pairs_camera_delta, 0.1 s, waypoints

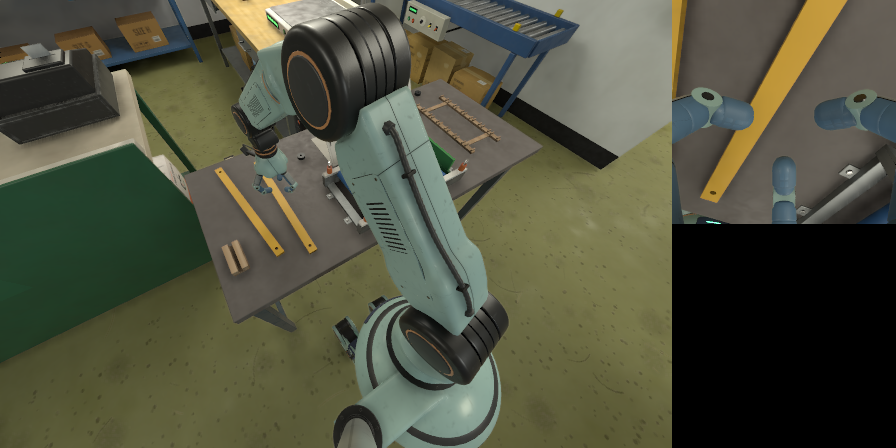R -183 -119 725, 1 50 87, 85 -46 26, 46, tips 0 -31 133, 27 15 133, -27 16 133. Base. Head -31 60. Camera 645, 0 -50 -87

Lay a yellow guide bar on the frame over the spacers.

position x=-1 y=+35 z=+62 rotation rx=+0.4 ry=-0.5 rz=+0.0 grip=-1 thumb thumb_x=+0 thumb_y=+0 thumb_z=+0 index index_x=+0 index_y=+0 index_z=+0 middle middle_x=+0 middle_y=+0 middle_z=+0 | base forward=+0 left=+0 turn_left=+0.0 | head pan=+0.9 tilt=+0.0
